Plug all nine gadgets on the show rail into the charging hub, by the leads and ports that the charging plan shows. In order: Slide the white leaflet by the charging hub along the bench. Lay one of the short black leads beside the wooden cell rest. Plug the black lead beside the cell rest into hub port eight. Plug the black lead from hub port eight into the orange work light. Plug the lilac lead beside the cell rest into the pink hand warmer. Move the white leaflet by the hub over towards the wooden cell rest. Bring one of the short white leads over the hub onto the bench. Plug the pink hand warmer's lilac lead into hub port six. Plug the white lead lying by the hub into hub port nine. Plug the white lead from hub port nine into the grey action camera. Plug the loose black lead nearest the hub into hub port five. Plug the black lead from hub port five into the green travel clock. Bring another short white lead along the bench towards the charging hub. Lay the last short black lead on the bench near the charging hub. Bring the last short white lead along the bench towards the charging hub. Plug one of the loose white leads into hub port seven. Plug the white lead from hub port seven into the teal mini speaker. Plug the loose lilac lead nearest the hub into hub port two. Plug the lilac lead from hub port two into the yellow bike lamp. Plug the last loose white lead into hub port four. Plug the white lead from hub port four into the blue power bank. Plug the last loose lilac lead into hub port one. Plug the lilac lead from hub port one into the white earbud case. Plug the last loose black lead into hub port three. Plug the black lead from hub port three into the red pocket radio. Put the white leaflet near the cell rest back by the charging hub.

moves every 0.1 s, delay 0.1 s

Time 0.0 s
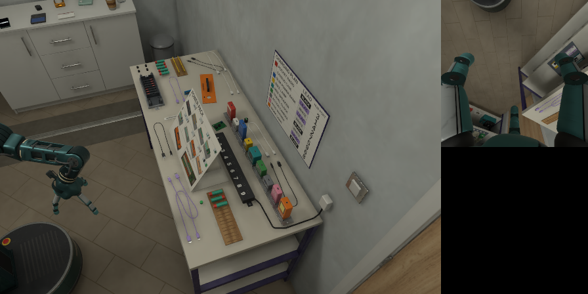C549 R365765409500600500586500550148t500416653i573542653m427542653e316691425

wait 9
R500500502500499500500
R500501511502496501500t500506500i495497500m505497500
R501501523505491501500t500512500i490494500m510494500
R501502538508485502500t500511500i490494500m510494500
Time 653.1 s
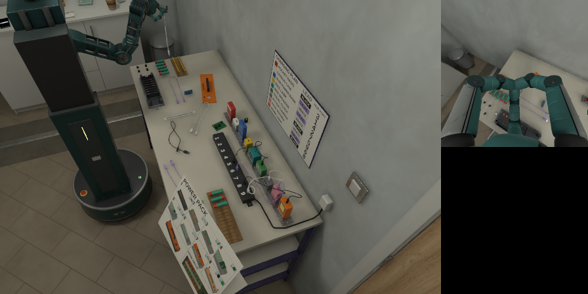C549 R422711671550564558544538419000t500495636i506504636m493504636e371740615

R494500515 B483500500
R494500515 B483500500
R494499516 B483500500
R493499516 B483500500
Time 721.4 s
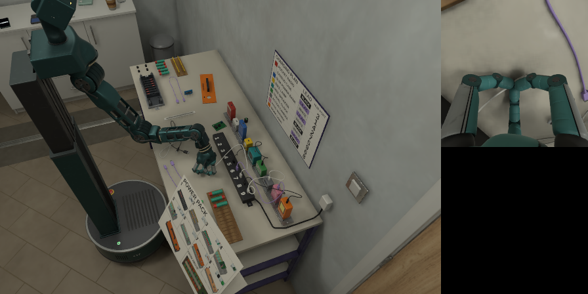C549 R480820483486599491416492553003t500489636i508504632m492505636e409771506

Ri500500505
hold
Ri500500505
hold
Ri500500505
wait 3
Ri504502504
Rt500506496i496498499m508496494
Rt500512491i489494492m515491487
Rt500514489i485492489m518490483
hold
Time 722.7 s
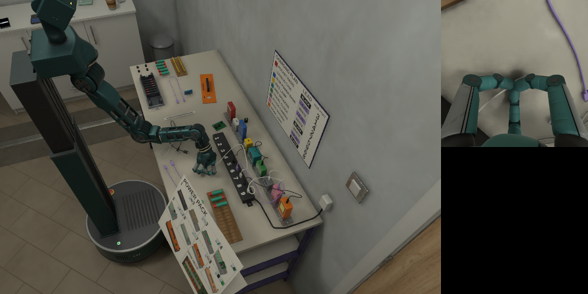C549 R480820483486599491416492553001t500491635i506504631m492505635e409771506

Ri485491489m519489483
Rt500514489m519489482
Ri484491488
R499505501
R499502501
R499500500t500515488m520489481
R499497500
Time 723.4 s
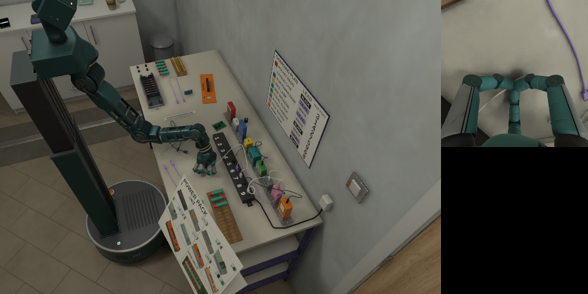C549 R480820483485598492416492553000t500491635i506503632m492505635e410771506

R498492500i483490487
R499488500t500514489i485491488m519489482
R500484500t500511492i488493491m515491487
R500481500
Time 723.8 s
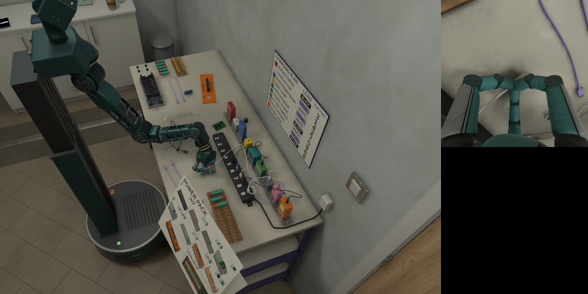C549 R480816483485598492416492553000t500491636i505503633m492505636e410771506

R500480500
R501481500m516491486
R501486500
R500492500
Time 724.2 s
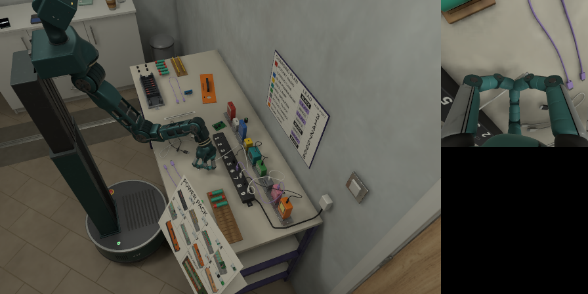C549 R480808483485599492416492553000t500491636i505503634m492505636e411770506

Rt500512491
hold
hold
hold
hold
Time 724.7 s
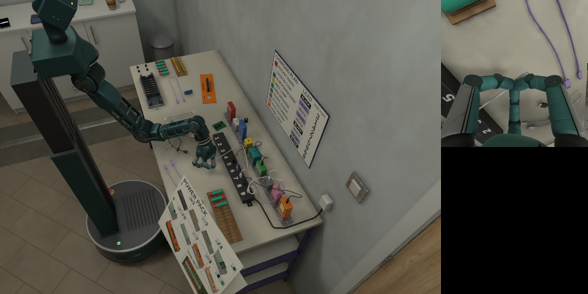C549 R480807483485598492416492553000t500491636i505503634m492505636e412770506

R499501501
hold
hold
hold
Ri500500505
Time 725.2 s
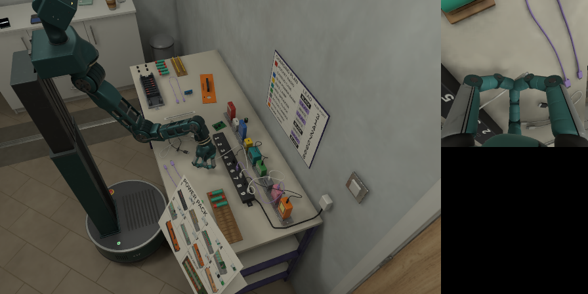C549 R480807484485598492416492553000t500491636i505503634m492505636e412770506

Ri506503507
Ri508505508
Ri512507508
Ri513508508
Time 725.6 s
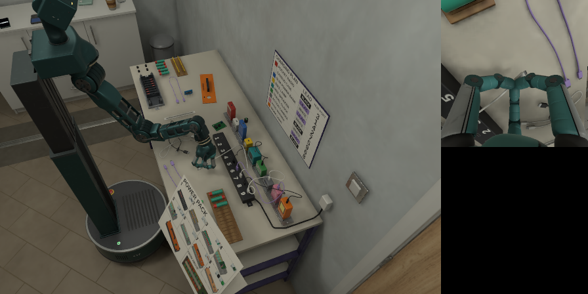C549 R480807484485598492416492553002t500492637i509505637m492504637e412770506

Ri513508507
Ri507504505
hold
Ri495497502
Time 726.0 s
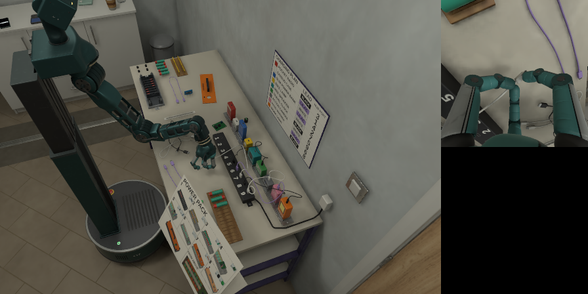C549 R480807484485598492416492553011t500492637i522513645m493504637e412770506

Ri493496502
Ri493496502
Ri493496501
Ri492496501
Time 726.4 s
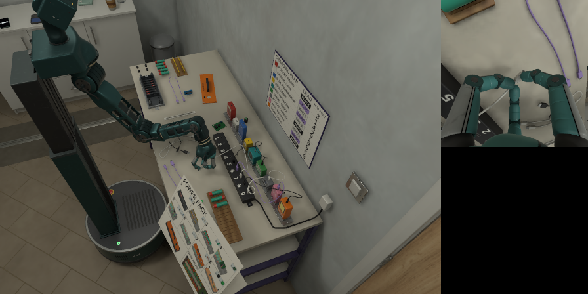C549 R480807484485598492416492553009t500492637i518510649m493504637e412770506

Ri492496501
Ri492496501
Ri492496500
Ri492496500
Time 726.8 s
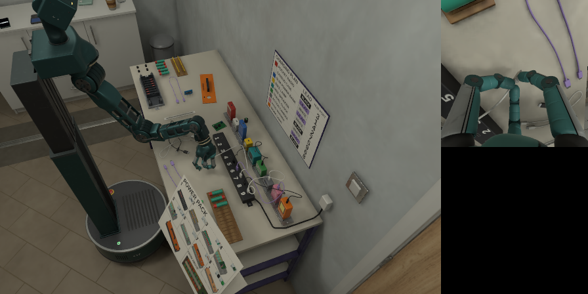C549 R480807484485598492416492553005t500492637i514508652m493504637e412770506

Ri492495500
hold
Ri493496497
hold
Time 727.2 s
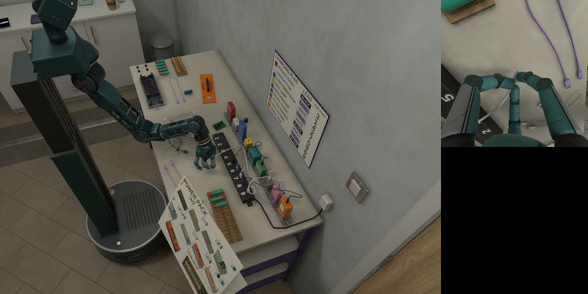C549 R480807484485598492416492553003t500492637i511506655m493504637e412770506

hold
hold
hold
hold
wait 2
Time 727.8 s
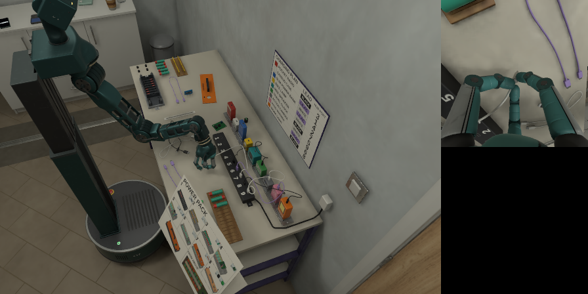C549 R480807484485598492416492553003t500492637i511506654m493504637e412770506

hold
hold
hold
hold
hold
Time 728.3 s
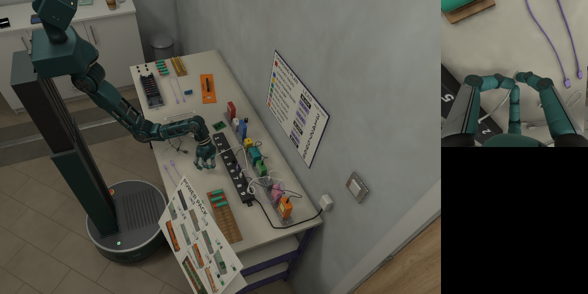C549 R480807484485598492416492553003t500492637i510506654m493504637e412770506

hold
hold
hold
hold
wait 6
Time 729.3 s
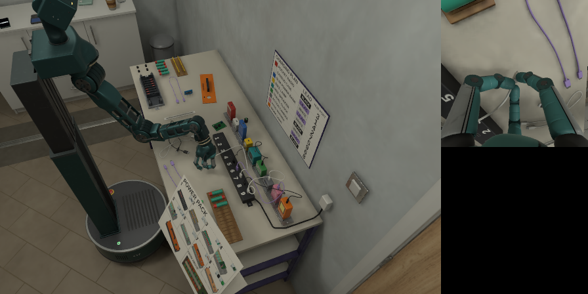C549 R480807484485598492416492553003t500492636i510506654m493504637e412770506

hold
hold
hold
hold
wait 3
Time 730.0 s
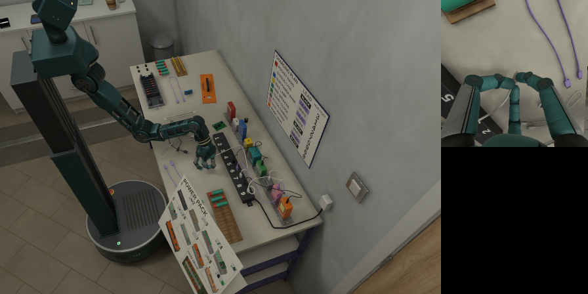C549 R480807484485598492416492553002t500492636i510506654m492504637e412770506

hold
hold
hold
hold
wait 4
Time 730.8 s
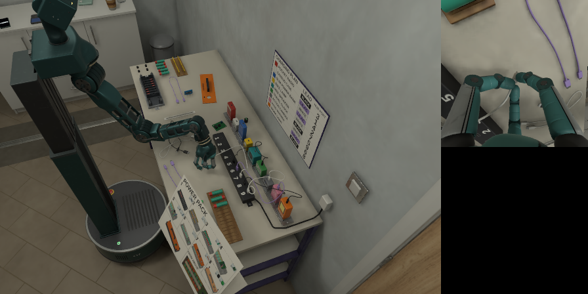C549 R480807484485598492416492553002t500492636i510506654m492504637e412770506

hold
R501498500
R503489498
R507478496500502499500
R512463494501503497500
R515453492501504496500
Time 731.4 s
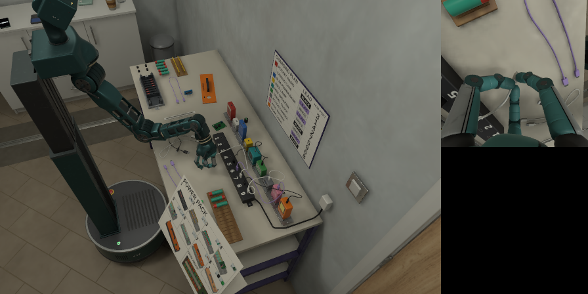C549 R481803483485599492416492554002t500492636i510506654m492504637e414769506

R517448492501504496500
R518448493501504496500
R519447493501503495500
R520448494501503494500
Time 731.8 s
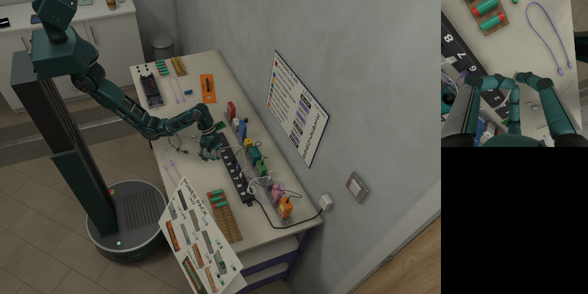C549 R488783480491599494419496559002t500492636i510506654m492504637e424760503

R522449494501503493500
R524451495501503493500
R526452496501502492500
R529453498501502492500
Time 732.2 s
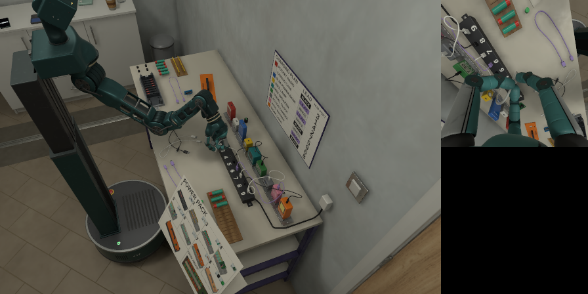C549 R497761477500600496422503562002t500492636i510506654m492504637e435748500

R532455500501501491500
R535458503501501490500
R538463506501501490500
R541469509502500490500
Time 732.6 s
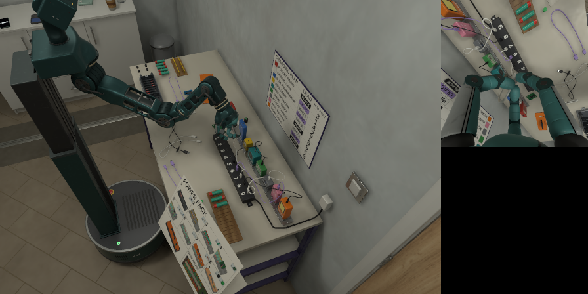C549 R511743477513599497424511564002t500492636i510506654m492504637e444734498

R545480515502500489500
R546493521503500490500
R542510527504499492500
R535525529504499494500
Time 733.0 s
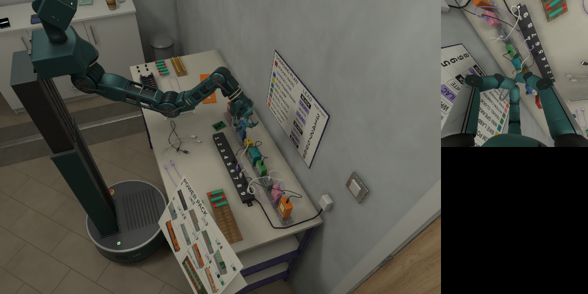C549 R529734483526597500426519565002t500492636i510506654m492504637e449721501

R526538530504499497500
R519543528505499499500
R512542524504499500500
R506538520503499500500
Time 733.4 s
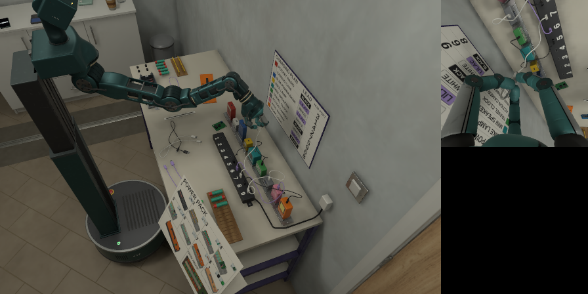C549 R542746495530595507426518565002t500492636i510506654m492504637e450719506

R503529515503500500500
R502521510502500500500
R501511506
hold
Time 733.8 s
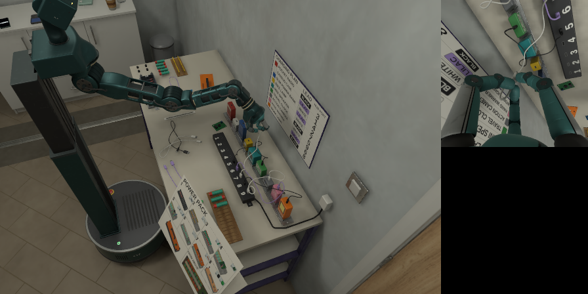C549 R544759501529595511425515565003t500492636i510506654m492504637e450722509

hold
hold
R499502499
R500507500e500507499
R500515500i506503499e500515500
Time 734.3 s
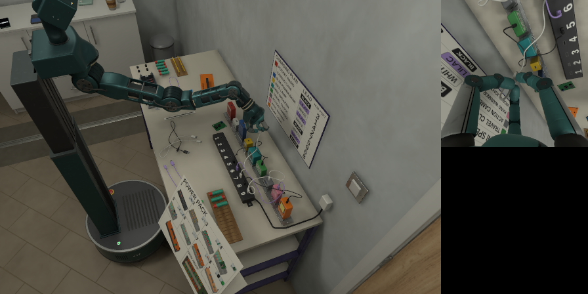C549 R544760502529595511425515565003t500491636i510506654m492505637e449723509

R500521500i508504500e500521500
R500527500e499523500
R500523500i504502499e500521500
R500520500i498499499e500520500
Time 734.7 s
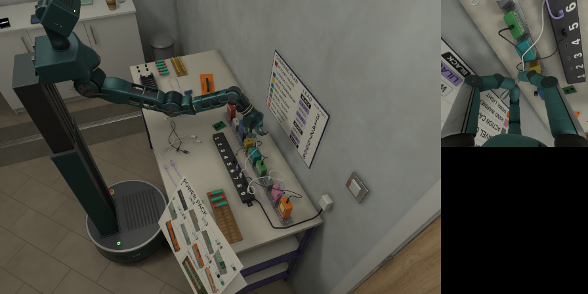C549 R544769502529595511425515565007t500492636i516509653m492504637e449731509

R500519500i496498499e500520500
R500520500e500520500
R500520500e500520500
R500520500e500520500
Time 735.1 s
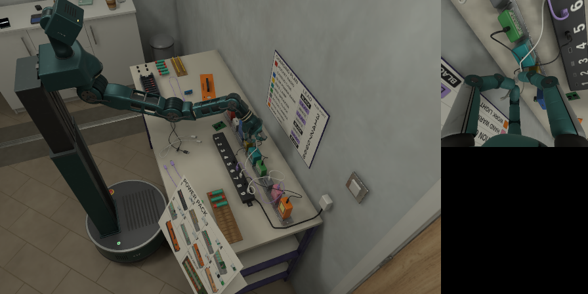C549 R544777502529595511425515565006t500492636i514508652m492504637e449739509

R500519500e500520500
R500519500e500520500
R500517500e501519500
R500511500e501515500
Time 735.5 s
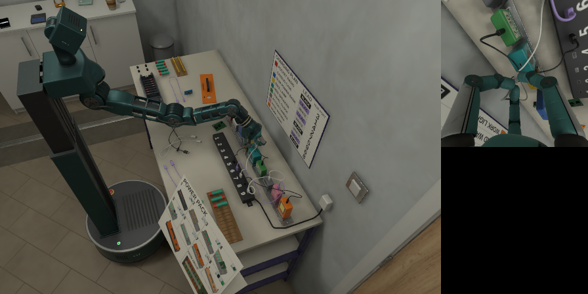C549 R544786502529595511425515565005t500492636i513508652m492504637e449748509

hold
hold
hold
hold
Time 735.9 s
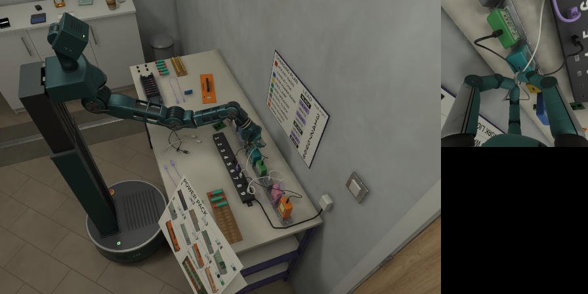C549 R544788502529595511425516565005t500492636i513508652m492504637e449751509

hold
R500504501500501498500
R500506501501501495500
R500507501501501493500
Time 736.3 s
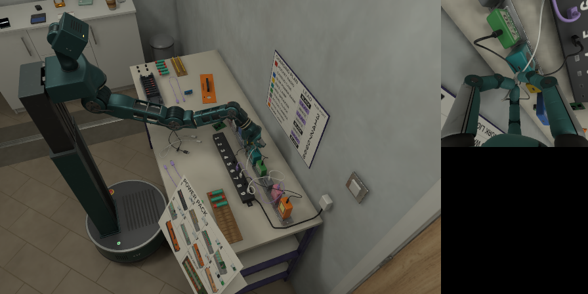C549 R544789502530595511426516565005t500492636i513508652m492504637e449752509

R500507500500501493500
R500506500500501496500
R500506500
R500504500
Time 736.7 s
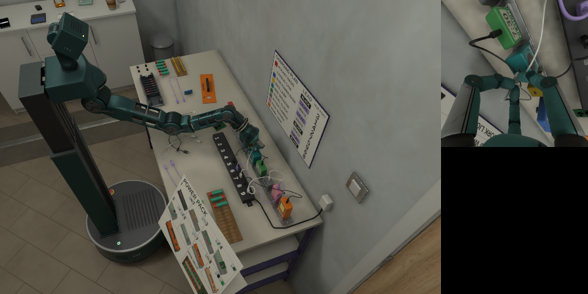C549 R544792502538592511428522566005t500492636i513508652m492504637e446761510

R499506500
R499507500
R500510500
R500512500
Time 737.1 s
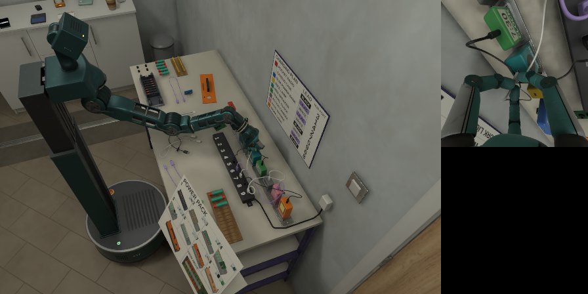C549 R544793502539592511429522566005t500492636i513508652m492504637e445761510

R499515500
R499517500i498499500
R499517500i497498501
R499517500i496498501
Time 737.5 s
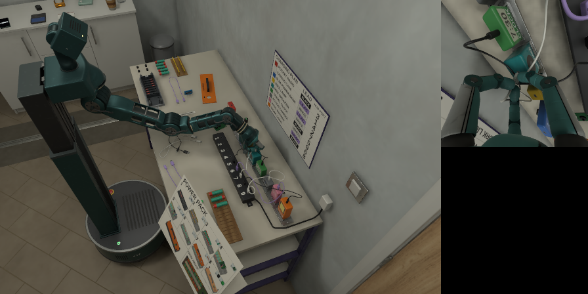C549 R544794502540591511429523566005t500492635i513508652m492505636e445762510

hold
Ri496498499
Ri497498498
R500513500
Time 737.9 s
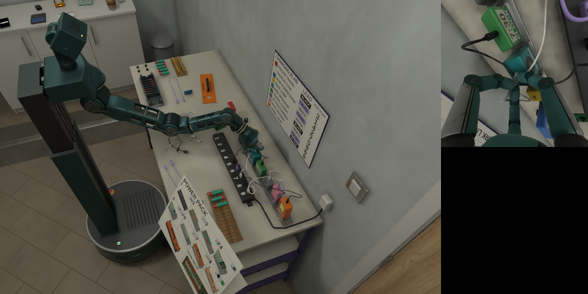C549 R544795502540591511429523566004t500491635i512507654m492505636e445762510

R500509500
R500504500
R500501501
R500499501i500500499
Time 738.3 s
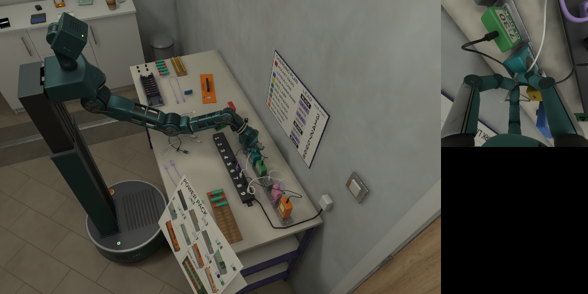C549 R544794502539591511429522566004t500492635i512507653m492505636e445762510

R500498501
R500498501i500500498
Ri500500498
R500498500i499500498
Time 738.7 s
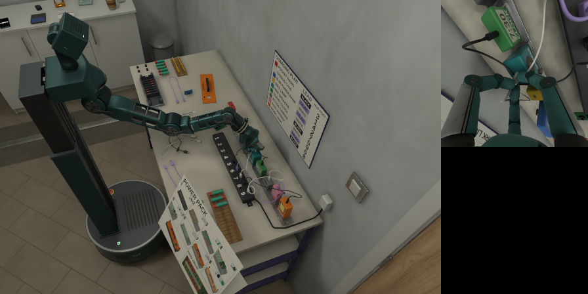C549 R544794502538592511428522566005t500492636i513507652m492505637e445762510

Ri499499499
hold
Rt500499501i496498491m500500499
R499499500t500492501i501501482m494503500
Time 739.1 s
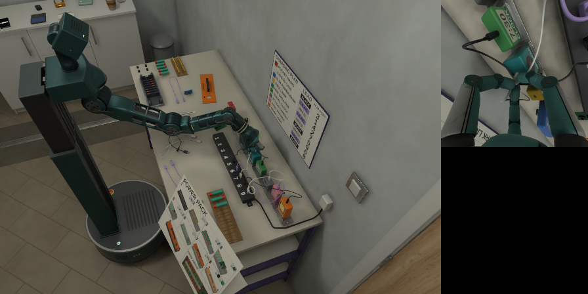C549 R544794502538592511428522566004t500492636i512507651m492505637e445761510

R499500501t500488501i506503482m491505499
Rt500489500i507504491m491505499
Rt500496500i504502501m496502500
R499500499t500501500
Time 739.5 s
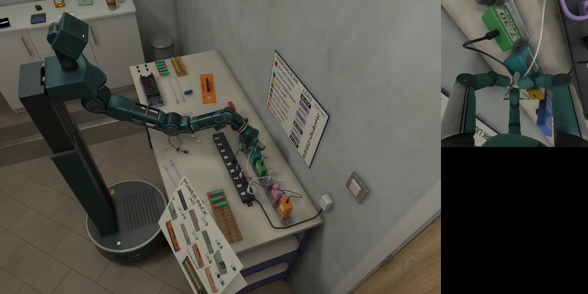C549 R544794502538592511428522566019t500481637i514508632m485509636e445762510

R499498499t500503500m501499501
R497494499m501499500
R495488499
R492481498
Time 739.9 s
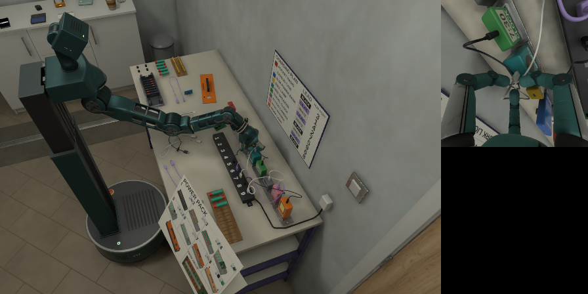C549 R543793502538592511428522566019t500482637i515509636m484509637e445762510

R490475497
R488470496
R487470496
R491480498
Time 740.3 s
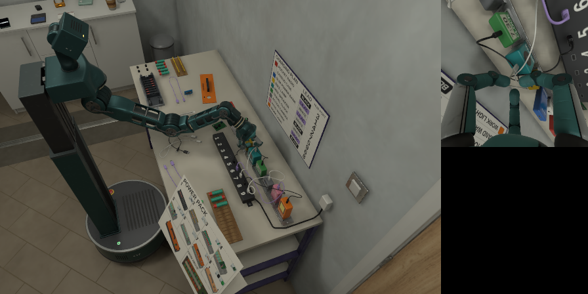C549 R539783501538592511429522566018t500483637i515509636m485509636e445762509

R497493499
hold
hold
hold
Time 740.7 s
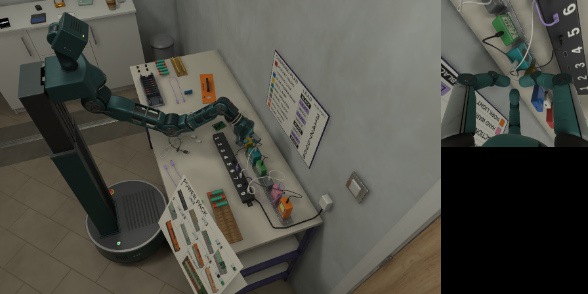C549 R537778500538592511428522566018t500483637i515509636m485509636e445762508

hold
R500498500
R500495500e500495500
R500491500e500490500
R500486500e499486500
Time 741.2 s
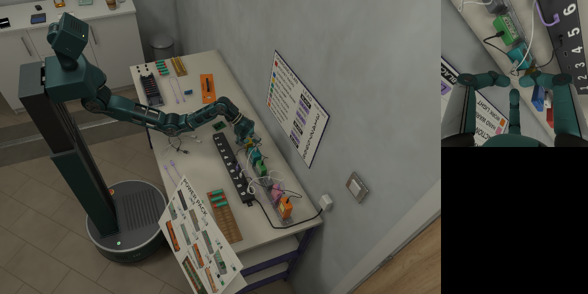C549 R537777500538592511428522566018t500483637i515509636m485509636e445761508

R499481500e500482500
R499476500e501478500
R500474500e501476500
R500475500e501476500
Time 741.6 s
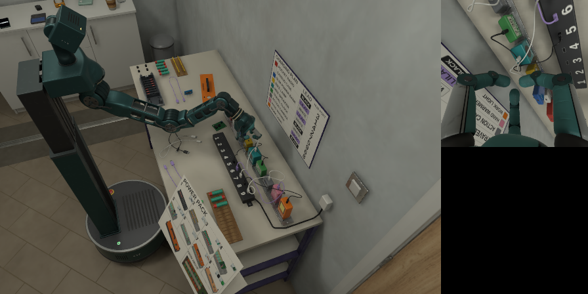C549 R537769500538592511428522566018t500483637i515509636m485509636e445753508

R500477500e501477500
R500479500e500479500
R500479500e500479500
R500480500e500480500
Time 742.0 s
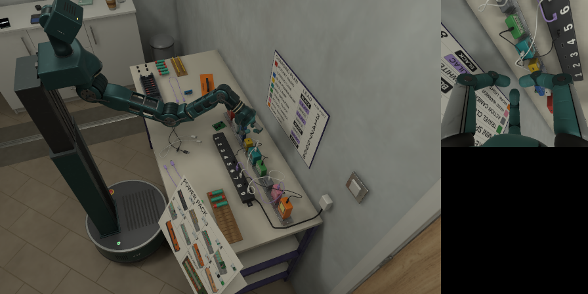C549 R537759500538592511428522566018t500483637i515509636m485509636e446744508

R500481500e500481500
R500481500e500481500
R500481500e500480500
R500479501e500479500
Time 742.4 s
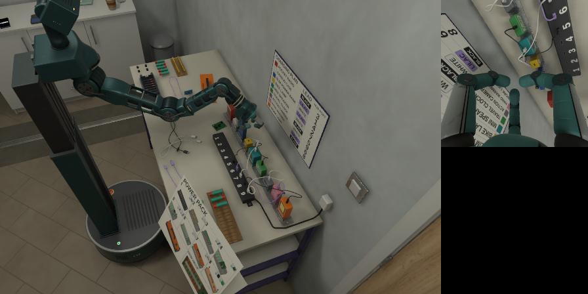C549 R537751500538592511428522566018t500483637i515509636m485509636e446736508

R500479501e500479500
R500480500e500480500
R500481500e499481500
R500480500e500480500
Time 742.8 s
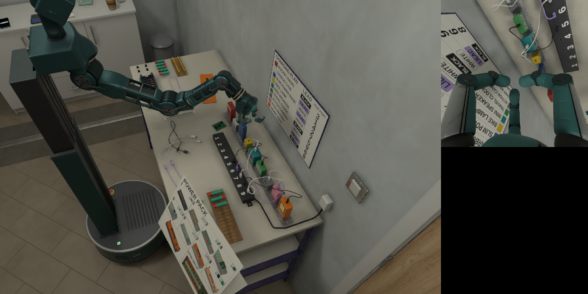C549 R537743500538592511428522566018t500483637i515509636m485509636e446727508

R500480500e500480500
R499480500e500480500
R499479500e500479500
R500478500e500478500
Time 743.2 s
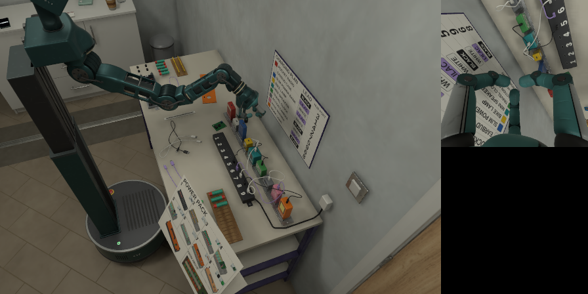C549 R537734500538592511428522566018t500483637i515509636m485509636e446719508

R500479500e500478500
R500479500e500478500
R500478500e500478500
R500480500e500480500
